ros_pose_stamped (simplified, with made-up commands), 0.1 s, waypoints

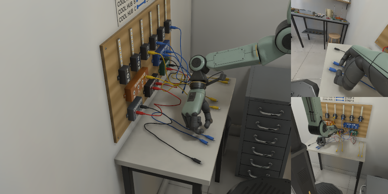R 284 250 28, -41 -1 -91, -2 100 0, 7, tips 22 37 128, 24 75 130, 8 53 89, -14 49 79. Base. Camera -223 1052 780, 61 -59 -53, -72 -69 -6
pose: {position: {x: 0.2837, y: 0.2502, z: 0.0285}, orientation: {x: 0.011, y: -0.978, z: 0.005, w: 0.207}}
gripper: {position: 0.0074}
thumb: {thumb_x: 0.0219, thumb_y: 0.0374, thumb_z: 0.1283}
index: {index_x: 0.0237, index_y: 0.0752, index_z: 0.1304}
middle: {middle_x: 0.0083, middle_y: 0.0526, middle_z: 0.0889}
ring: {ring_x: -0.0136, ring_y: 0.0487, ring_z: 0.0794}
base: {forward: 0.0000, left: 0.0000, turn_left: 0.000}

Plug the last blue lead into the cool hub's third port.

pose: {position: {x: 0.2705, y: 0.2451, z: 0.0174}, orientation: {x: 0.010, y: -0.978, z: 0.005, w: 0.207}}
gripper: {position: 0.0070}
thumb: {thumb_x: 0.0220, thumb_y: 0.0373, thumb_z: 0.1284}
index: {index_x: 0.0233, index_y: 0.0758, index_z: 0.1304}
middle: {middle_x: 0.0082, middle_y: 0.0529, middle_z: 0.0888}
ring: {ring_x: -0.0136, ring_y: 0.0487, ring_z: 0.0795}
base: {forward: 0.0010, left: 0.0000, turn_left: 0.000}
